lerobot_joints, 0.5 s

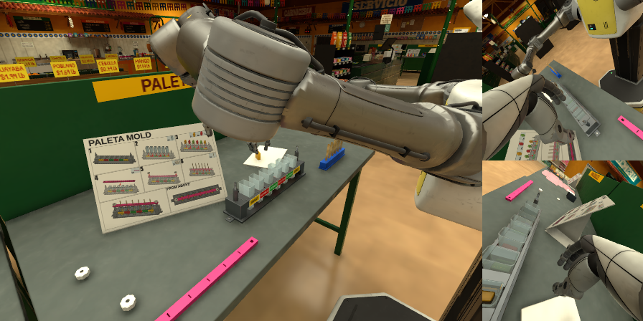R joints 77 42 -70 93 92 -52 -9, 692 -18 918, -2 1 -100, 32 95 1, 36, tips 14 24 134, 26 77 135, 6 77 136, -11 44 71. L joints 95 81 -74 94 142 -85 -66, 568 317 1122, 0 0 -100, 22 97 0, 64, tips 12 -10 134, 26 -91 135, 7 -91 135, -11 -44 71. Torso joints 662. Base. Camera 123 742 1328, 60 -67 -44, -75 -67 -1
{"right_j1.pos": 76.8, "right_j2.pos": 42.5, "right_j3.pos": -70.0, "right_j4.pos": 92.6, "right_j5.pos": 92.2, "right_j6.pos": -52.0, "right_j7.pos": -8.9, "right_grip.pos": 35, "right_thumb_x.pos": 14.2, "right_thumb_y.pos": 24.2, "right_thumb_z.pos": 134.5, "right_index_x.pos": 25.8, "right_index_y.pos": 76.8, "right_index_z.pos": 135.3, "right_middle_x.pos": 6.4, "right_middle_y.pos": 76.6, "right_middle_z.pos": 135.6, "right_ring_x.pos": -10.8, "right_ring_y.pos": 43.6, "right_ring_z.pos": 71.1, "left_j1.pos": 94.7, "left_j2.pos": 81.0, "left_j3.pos": -73.7, "left_j4.pos": 94.5, "left_j5.pos": 142.3, "left_j6.pos": -85.4, "left_j7.pos": -65.6, "left_grip.pos": 62, "left_thumb_x.pos": 12.0, "left_thumb_y.pos": -10.4, "left_thumb_z.pos": 133.9, "left_index_x.pos": 25.6, "left_index_y.pos": -91.0, "left_index_z.pos": 135.3, "left_middle_x.pos": 7.3, "left_middle_y.pos": -91.1, "left_middle_z.pos": 135.3, "left_ring_x.pos": -10.8, "left_ring_y.pos": -43.7, "left_ring_z.pos": 70.9, "t1.pos": 662.3, "forward.pos": 0.0, "left.pos": 0.0, "turn_left.pos": 0.0}

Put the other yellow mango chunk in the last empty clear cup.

{"right_j1.pos": 75.4, "right_j2.pos": 42.8, "right_j3.pos": -70.3, "right_j4.pos": 78.4, "right_j5.pos": 94.3, "right_j6.pos": -50.6, "right_j7.pos": -14.7, "right_grip.pos": 35, "right_thumb_x.pos": 14.7, "right_thumb_y.pos": 24.2, "right_thumb_z.pos": 134.5, "right_index_x.pos": 25.8, "right_index_y.pos": 76.9, "right_index_z.pos": 135.3, "right_middle_x.pos": 6.4, "right_middle_y.pos": 76.7, "right_middle_z.pos": 135.5, "right_ring_x.pos": -10.8, "right_ring_y.pos": 43.4, "right_ring_z.pos": 70.4, "left_j1.pos": 94.7, "left_j2.pos": 81.0, "left_j3.pos": -73.7, "left_j4.pos": 94.4, "left_j5.pos": 142.4, "left_j6.pos": -85.5, "left_j7.pos": -65.6, "left_grip.pos": 63, "left_thumb_x.pos": 11.9, "left_thumb_y.pos": -10.5, "left_thumb_z.pos": 133.9, "left_index_x.pos": 25.6, "left_index_y.pos": -90.4, "left_index_z.pos": 135.3, "left_middle_x.pos": 7.2, "left_middle_y.pos": -91.3, "left_middle_z.pos": 135.3, "left_ring_x.pos": -10.8, "left_ring_y.pos": -43.6, "left_ring_z.pos": 70.3, "t1.pos": 661.9, "forward.pos": -0.1, "left.pos": 0.1, "turn_left.pos": 0.0}
